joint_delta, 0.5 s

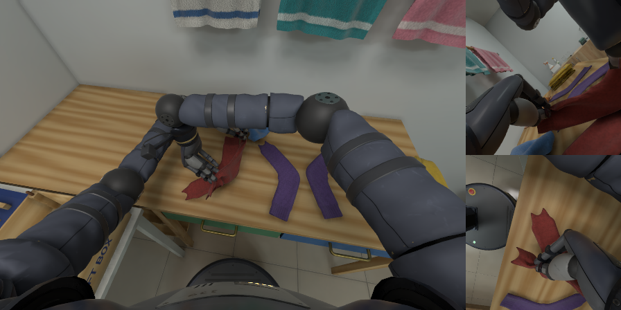R joints 81 -7 -95 75 88 -99 22, 393 63 868, -40 -69 -60, 30 52 -80, 0, tips 14 41 125, 23 50 125, 5 51 126, -13 47 122, -28 49 109. L joints 47 8 -32 52 109 -87 -96, 552 -30 869, -11 -69 -72, 31 67 -68, 0, tips 14 -41 125, 19 -53 126, 3 -48 126, -13 -47 122, -27 -49 109. Torso joints 657. Base. Head 0 54. Camera 123 0 1358, 58 0 -81, 0 -100 0

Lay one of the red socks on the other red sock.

R488464497437480528474500t504532484i496482492m500490495r500500500l500500500 L508516502477485498470500t505468485i501520492m502510495r500500500l500500500
